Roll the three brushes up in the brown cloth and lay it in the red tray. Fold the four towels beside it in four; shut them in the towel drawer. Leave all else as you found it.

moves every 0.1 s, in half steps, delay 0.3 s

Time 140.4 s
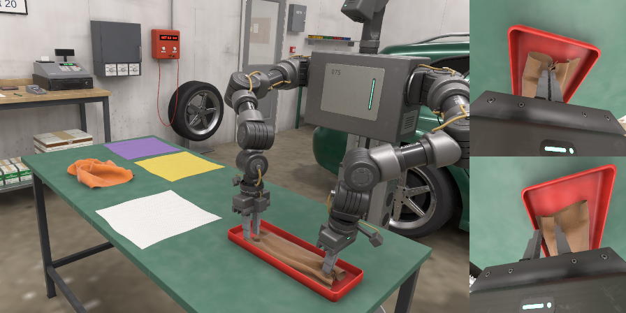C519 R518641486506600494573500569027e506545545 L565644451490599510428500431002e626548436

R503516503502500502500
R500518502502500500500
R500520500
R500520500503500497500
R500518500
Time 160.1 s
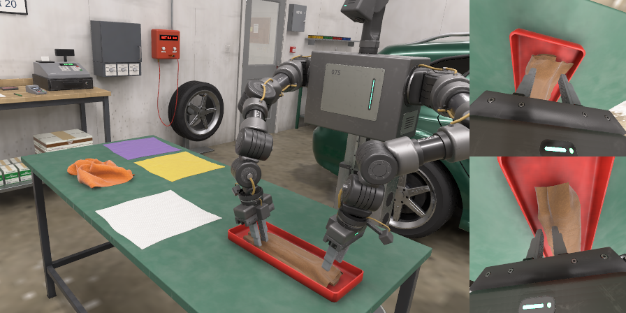C519 R525642478527596497571483568018e518550537 L566636447485598516427500431046e633544433

R489468523494500511500 L503504505497500497500
R486476540495500513518 L504502507497500497505
R486486550497500515500 L503502505497500497500
R489494554497498515508 L503502505495500497503
R494506548499498515500e467488528 L503502503
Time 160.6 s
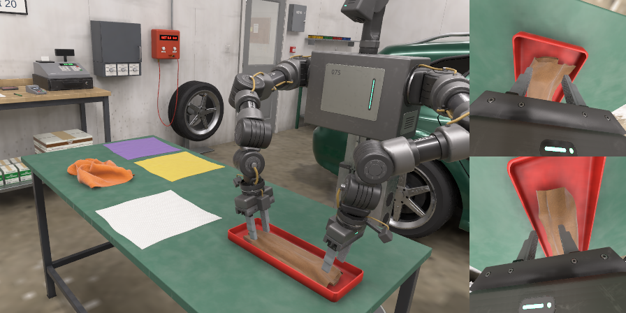C519 R522636482519598493573491568054e507544544 L567637448488598513427500431064e631545434

R495514542501500512500 L504502501498500498500
R498518529502500508500 L502502502500500498500
R498514519501500504500 L502502502500500498500
hold
hold
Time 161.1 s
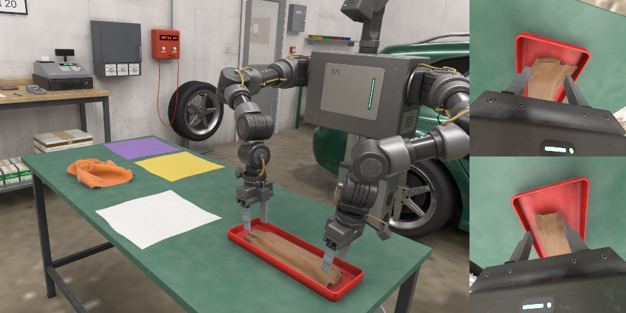C519 R521637493508599492573500569062e498542551 L568638449490599510427500431067e630544434

R502500500
R502500500
L500500500
R500502500 L500502500
R500504500 L500504502
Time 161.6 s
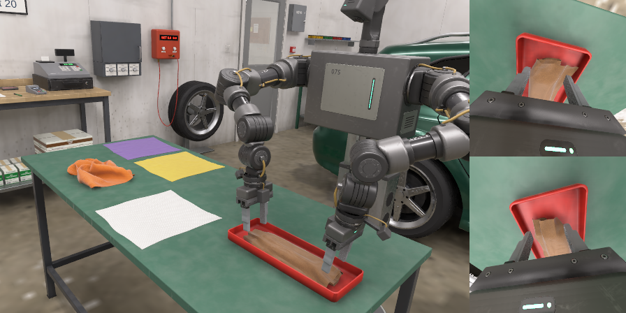C519 R521638494507599492573500569062e498543552 L568638449490599510427500431067e630545434

R500510500502500502503 L502510502498500498500
R500518498 L503518503497500497500
R500528498502500502504 L503528503495500497500
R498536498502500502500 L502534502495500497500
R498536500503500503500 L500536500495500497500
